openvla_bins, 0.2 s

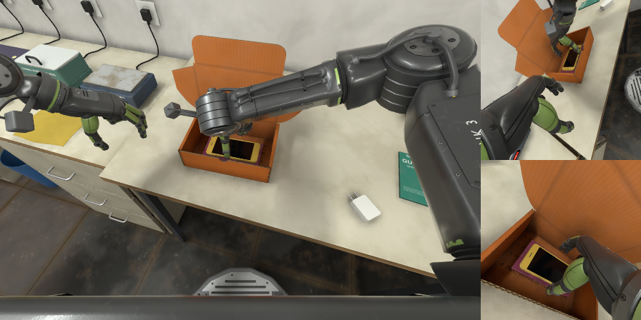R -23 -56 591, 4 56 82, 24 -81 54, 85, tips 15 -3 125, 24 97 126, 6 97 125, -10 41 66, -22 39 60. L -273 -51 500, 0 57 82, -86 42 -29, 70, tips 15 -4 124, 24 -89 125, 6 -89 125, -10 -40 66, -21 -39 59. Base. Head 0 55. Camera 515, 0 -57 -82

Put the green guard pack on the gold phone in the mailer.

134 115 100 126 125 124 255 128 122 127 128 135 127 128 135 128 128 128 128 128 128 128 129 127 127 128 110 106 184 128 128 128 128 128 128 128 128 128 128 128 128 128 128 128 128 128 128 128 128
